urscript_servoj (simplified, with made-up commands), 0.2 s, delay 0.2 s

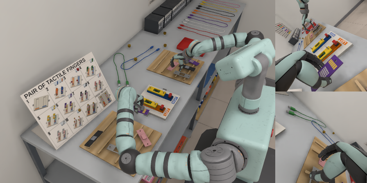R joints 33 102 -33 118 79 -62 79, 478 -426 941, 1 0 -100, 96 -27 1, 41, tips 13 13 104, 17 66 105, 4 67 105. L joints 72 31 -46 87 109 -87 1, 509 -23 934, -3 -2 -100, -9 100 -2, 29, tips 13 -19 105, 18 -60 105, 4 -61 105. Torso joints 215. Base. Camera 99 737 1847, 35 -64 -68, -87 -49 1
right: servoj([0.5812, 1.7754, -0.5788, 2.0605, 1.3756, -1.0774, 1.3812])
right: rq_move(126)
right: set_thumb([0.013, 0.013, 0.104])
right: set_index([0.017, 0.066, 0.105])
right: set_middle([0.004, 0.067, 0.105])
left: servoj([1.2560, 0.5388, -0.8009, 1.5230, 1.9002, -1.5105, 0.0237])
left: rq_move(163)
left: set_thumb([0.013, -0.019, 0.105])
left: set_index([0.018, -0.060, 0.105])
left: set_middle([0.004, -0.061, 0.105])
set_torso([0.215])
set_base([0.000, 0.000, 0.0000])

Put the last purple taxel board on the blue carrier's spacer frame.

right: servoj([0.5767, 1.7895, -0.5964, 2.0187, 1.3618, -1.2337, 1.6818])
right: set_middle([0.004, 0.066, 0.105])
left: servoj([1.3806, 0.2763, -0.8448, 1.2325, 1.8613, -1.4750, -0.0805])
left: rq_move(210)
left: set_thumb([0.014, -0.033, 0.101])
left: set_index([0.017, -0.050, 0.103])
left: set_middle([0.003, -0.056, 0.103])
set_base([0.000, 0.000, -0.0001])
